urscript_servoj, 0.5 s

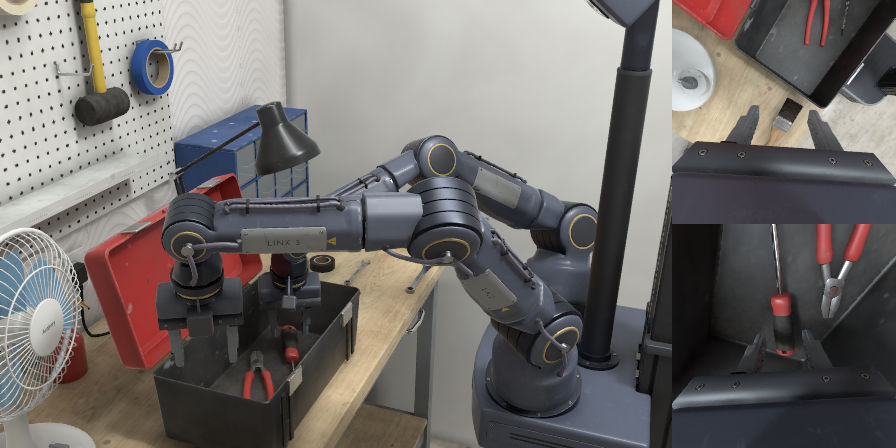R joints -41 74 9 47 -37 81 -64, 516 162 59, 12 -21 -97, 87 50 0, 46. L joints 49 29 30 56 -19 89 -85, 478 505 214, 12 -21 -97, -87 -50 0, 63. Torso joints 493. Camera -38 1277 789, 35 -85 -38, -93 -38 -1
servoj([-0.7108, 1.2831, 0.1493, 0.8278, -0.6371, 1.4113, -1.1131]) # right
rq_move(147) # right
servoj([0.8493, 0.4998, 0.5295, 0.9743, -0.3242, 1.5575, -1.4895]) # left
rq_move(109) # left
set_torso([0.493])

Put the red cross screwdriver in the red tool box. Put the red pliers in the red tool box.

servoj([-0.7724, 1.1874, 0.1613, 0.6663, -0.6083, 1.6564, -1.1950]) # right
